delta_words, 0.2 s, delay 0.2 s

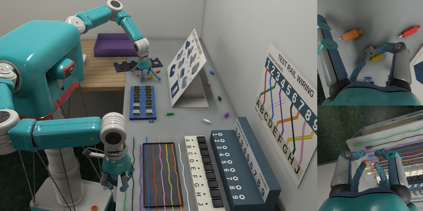R -111 703 580, -1 100 1, 83 0 56, 33, tips 0 -23 123, 22 0 123, 0 23 123, -23 0 123. L -62 856 1503, 9 98 16, 46 -19 87, 34, tips 0 24 111, 97 0 108, 0 -24 111, -93 0 112. Base. Camera 870, 1 58 82, 100 -2 0

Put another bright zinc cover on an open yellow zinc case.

R right 0 open 1t500500500i500500500m500500500r501500500 L right 2 down 12 away 2 tipaway 3 ccw 1 tipright 1t500500500i500500500m500500499r497500497 B500500500
